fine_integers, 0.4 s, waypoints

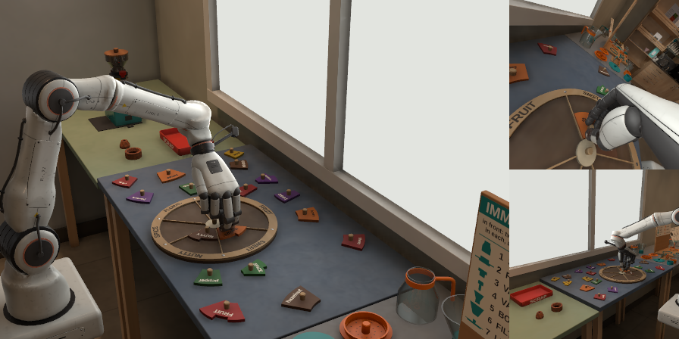R 561 -43 819, 1 0 -100, -5 -100 0, 3, tips 21 54 177, 33 78 178, 9 78 178, -14 61 82, -30 59 74. Base. Camera -115 -1390 1696, 45 78 -43, 87 -50 -1
56061,-4276,81870,-31390,863,-98,302,2103,5374,17666,3348,7834,17781,858,7779,17782,-1411,6062,8177,-3048,5884,7416,0,0,0

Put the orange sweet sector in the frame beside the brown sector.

56000,-4109,81663,-31389,866,-106,0,2108,5774,17567,3249,7636,17681,836,7627,17707,-1407,5936,8386,-3049,5784,7617,-8,-8,0
